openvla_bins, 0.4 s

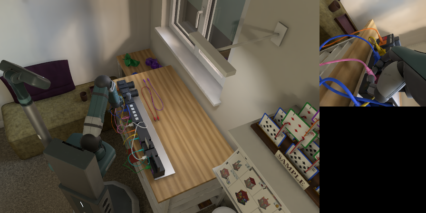R -293 -11 2028, 33 47 82, -27 -79 55, 0, tips 20 36 106, 19 54 109, 7 46 63. Base. Camera 2351, 4 -66 -75

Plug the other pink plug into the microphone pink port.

125 129 127 128 127 127 0 128 128 128 128 128 128 128 128 128 128 128 128
